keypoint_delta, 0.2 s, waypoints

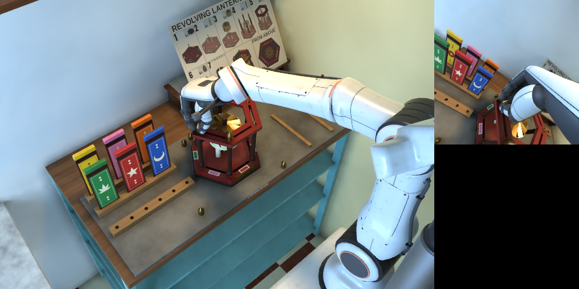R -73 895 855, -3 100 4, -63 -6 78, 5, tips 21 52 175, 34 77 178, 8 79 177, -14 58 83, -29 55 76. Base. Camera 1129, -2 75 66, 100 2 0

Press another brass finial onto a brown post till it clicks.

R500497501497500502502501495t502520493i497490496m500490495r500500499l502499501 B501500500
